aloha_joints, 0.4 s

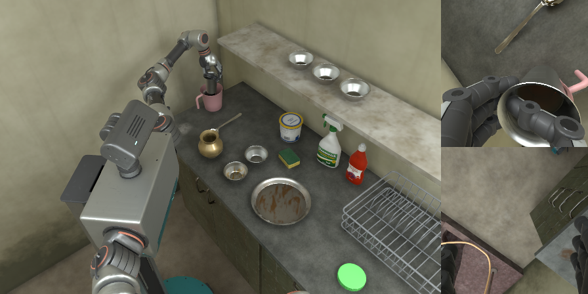R joints 127 58 -116 85 -72 97 114, 540 -397 368, 0 0 -100, 0 100 0, 126, tips 0 -75 145, 23 74 147, 0 74 147, -23 74 147. L joints 107 120 -84 59 -96 96 126, 144 877 240, 24 2 -97, -96 -13 -24, 0, tips 0 0 138, 23 -4 142, 0 -12 147, -23 -6 142. Torso joints 812. Base. Camera 491 -673 1337, -16 69 -71, 99 15 -8
[1.869, 2.095, -1.458, 1.027, -1.684, 1.677, 2.191, 0.00, 0.000, 0.000, 0.138, 0.023, -0.004, 0.142, 0.000, -0.012, 0.147, -0.023, -0.006, 0.142, 2.211, 1.011, -2.031, 1.487, -1.256, 1.693, 1.989, 1.00, 0.000, -0.075, 0.145, 0.023, 0.074, 0.147, 0.000, 0.074, 0.147, -0.023, 0.074, 0.147, 0.812, 0.000, 0.000, 0.000]

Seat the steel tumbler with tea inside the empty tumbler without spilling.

[1.799, 1.995, -1.395, 0.723, -1.711, 1.640, 2.054, 0.00, 0.000, -0.022, 0.121, 0.023, 0.010, 0.133, 0.000, 0.004, 0.140, -0.023, 0.010, 0.134, 2.211, 1.012, -2.032, 1.487, -1.256, 1.694, 1.988, 1.00, 0.000, -0.075, 0.145, 0.023, 0.074, 0.147, 0.000, 0.074, 0.147, -0.023, 0.074, 0.147, 0.812, 0.000, 0.000, 0.000]
